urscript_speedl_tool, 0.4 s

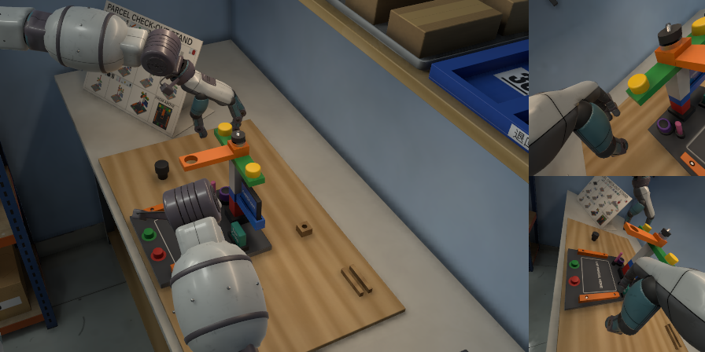R -105 910 835, 0 100 -1, 16 0 99, 38, tips 21 18 153, 21 98 154, 9 54 93. L -93 874 1199, 3 100 1, -98 3 -20, 53, tips 21 -21 153, 30 -94 155, 6 -95 154. Base. Camera 1057, 2 65 76, 100 -3 0

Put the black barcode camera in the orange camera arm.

speedl(in_tool([0.000, 0.000, 0.000, 0.00, 0.00, 0.00]), a=5) # right
rq_move(174) # right
set_thumb([0.000, 0.000, 0.000]) # right
set_index([0.000, 0.000, 0.000]) # right
set_middle([0.000, 0.000, 0.000]) # right
speedl(in_tool([-0.065, 0.181, 0.127, 0.00, 0.00, 0.00]), a=5) # left
rq_move(141) # left
set_thumb([0.000, 0.000, 0.000]) # left
set_index([0.000, 0.000, 0.000]) # left
set_middle([0.000, 0.000, 0.000]) # left
set_base([0.000, 0.000, 0.000])
